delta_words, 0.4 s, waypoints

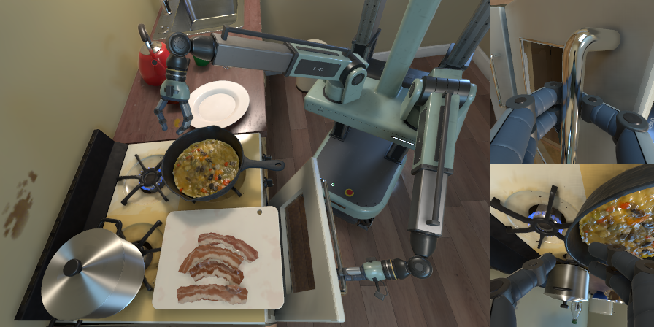R -320 573 522, -28 76 -58, 96 17 -24, 34, tips 0 -26 146, 12 25 147, -12 25 147. L 178 970 136, -90 44 1, -44 -90 0, 0, tips 0 6 143, 12 0 144, -12 0 144. Camera 1623, -12 84 53, 99 15 0

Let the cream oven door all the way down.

R right 0 close 1t500500500i500500500m500500500 L right 90 down 74 near 1 tipleft 5t500503500i500498500m500498500
